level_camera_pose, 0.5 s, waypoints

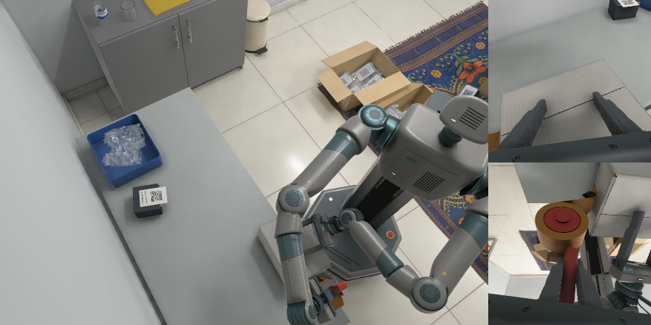R 363 1370 212, 59 70 40, -46 -12 88, 22. L 254 1492 398, -70 70 -16, -23 0 97, 90. Base. Camera 1624, 3 89 45, 100 -4 0
R591842303559570540454488588022 L563873350430570484477500597090 B500500500

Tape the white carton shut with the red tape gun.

R589840307559570540454488588000 L564874350431570484477500597090
